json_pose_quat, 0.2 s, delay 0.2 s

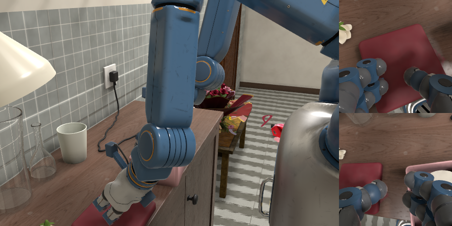R 480 75 928, 60 22 -77, 3 -97 -26, 20, tips 0 -22 115, 15 20 117, -15 20 117. L 463 241 869, 57 -23 -79, -29 -95 7, 20, tips 0 22 116, 15 -20 117, -16 -21 117. Camera 174 712 1263, 34 -88 -35, -93 -36 0
{"right": {"position": [0.480, 0.075, 0.928], "rotation": [0.128, -0.939, 0.029, -0.317], "gripper": 0.020, "thumb": [0.000, -0.022, 0.115], "index": [0.015, 0.020, 0.117], "middle": [-0.015, 0.020, 0.117]}, "left": {"position": [0.463, 0.241, 0.869], "rotation": [0.082, 0.937, -0.128, 0.314], "gripper": 0.020, "thumb": [0.000, 0.022, 0.116], "index": [0.015, -0.020, 0.117], "middle": [-0.016, -0.021, 0.117]}}

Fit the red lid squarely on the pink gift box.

{"right": {"position": [0.496, 0.134, 0.892], "rotation": [0.132, -0.940, 0.022, -0.313], "thumb": [0.000, -0.022, 0.116], "middle": [-0.015, 0.021, 0.117]}, "left": {"position": [0.476, 0.270, 0.880], "rotation": [0.165, 0.919, -0.221, 0.281]}}
